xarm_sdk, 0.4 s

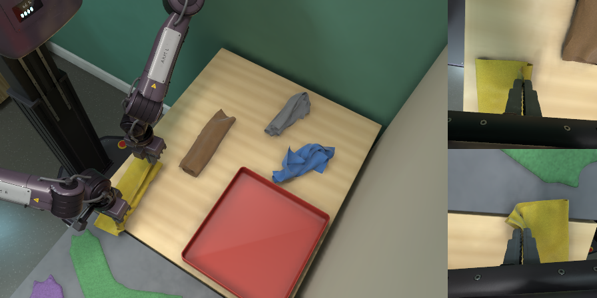R 379 -210 858, 9 0 -100, -99 -13 -9, 2. L 348 -7 857, 10 0 -100, 99 13 10, 2. Base. Camera 817 -381 1957, -24 42 -88, 85 53 2
right.set_servo_cartesian([378.7, -210.3, 858.2, -174.6, -0.6, -82.8])
right.set_gripper_position(19)
left.set_servo_cartesian([348.2, -6.6, 857.3, 174.3, 0.7, 97.2])
left.set_gripper_position(19)
base.move(0.0, 0.0, 0.0)

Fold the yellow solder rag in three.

right.set_servo_cartesian([356.4, -213.0, 843.2, -170.4, -1.2, -82.8])
right.set_gripper_position(0)
left.set_servo_cartesian([325.3, -9.3, 843.0, 170.1, 1.3, 97.0])
left.set_gripper_position(0)
base.move(-0.1, -0.2, 0.0)
